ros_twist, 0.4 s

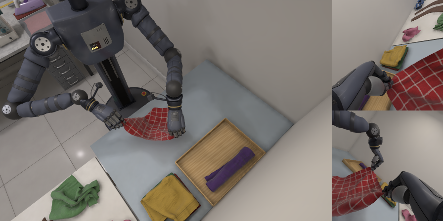R 503 -111 1008, 51 26 -82, 73 38 57, 0, tips 13 51 123, 23 53 126, 1 51 127, -13 47 122, -27 49 109. L 680 65 975, 12 -7 -99, -83 54 -14, 0, tips 15 -45 124, 22 -49 125, 2 -49 126, -12 -47 122, -28 -49 109. Base. Camera 987 -93 1835, -44 20 -88, 54 84 -8

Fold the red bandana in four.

right_twist: {linear: {x: 0.036, y: 0.007, z: 0.123}, angular: {x: 0.07, y: -0.17, z: -0.12}}
right_gripper: {position: 0.000}
right_thumb: {thumb_x: 0.000, thumb_y: 0.000, thumb_z: 0.000}
right_index: {index_x: 0.000, index_y: 0.000, index_z: 0.000}
right_middle: {middle_x: 0.000, middle_y: 0.000, middle_z: 0.000}
right_ring: {ring_x: 0.000, ring_y: 0.000, ring_z: 0.000}
right_little: {little_x: 0.000, little_y: 0.000, little_z: 0.000}
left_twist: {linear: {x: 0.013, y: 0.057, z: 0.150}, angular: {x: -0.06, y: -0.11, z: 0.21}}
left_gripper: {position: 0.000}
left_thumb: {thumb_x: 0.000, thumb_y: 0.000, thumb_z: 0.000}
left_index: {index_x: 0.000, index_y: 0.000, index_z: 0.000}
left_middle: {middle_x: 0.000, middle_y: 0.000, middle_z: 0.000}
left_ring: {ring_x: 0.000, ring_y: 0.000, ring_z: 0.000}
left_little: {little_x: 0.000, little_y: 0.000, little_z: 0.000}
cmd_vel: {linear: {x: 0.000, y: 0.000}, angular: {z: 0.000}}
